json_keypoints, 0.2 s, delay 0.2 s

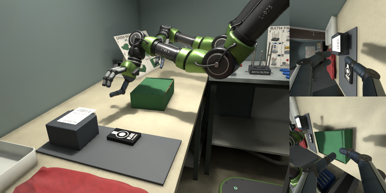R 601 -167 155, -2 64 -77, 3 -77 -64, 25, tips 0 -12 145, 12 12 147, -12 48 147. L 677 217 133, 33 86 -39, -11 -37 -92, 33, tips 0 26 146, 12 -24 146, -12 -24 146. Base. Camera 294 880 393, 32 -87 -37, -94 -33 -4
{"right": {"points": [603.5, -243.3, 247.2, 600.1, -149.3, 169.4, 601.5, -184.1, 140.5], "thumb": [0.0, -12.4, 145.3], "index": [11.5, 12.2, 146.7], "middle": [-11.5, 47.6, 146.9]}, "left": {"points": [636.7, 114.1, 179.3, 673.7, 207.6, 108.8, 679.6, 227.1, 157.5], "thumb": [0.0, 25.7, 145.6], "index": [11.5, -24.3, 146.5], "middle": [-11.5, -24.1, 146.4]}, "base": [0.0, 0.0, 0.000]}

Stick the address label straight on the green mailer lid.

{"right": {"points": [603.1, -243.3, 246.9, 599.7, -152.8, 166.1, 600.9, -180.4, 143.1], "thumb": [0.0, -12.6, 145.7], "index": [11.5, 11.8, 146.7], "middle": [-11.5, 29.0, 146.9]}, "left": {"points": [695.1, 168.9, 129.9, 720.5, 267.8, 61.3, 721.4, 287.5, 110.9], "thumb": [0.0, 26.0, 145.7], "index": [11.5, -24.4, 146.6], "middle": [-11.5, -24.4, 146.4]}}
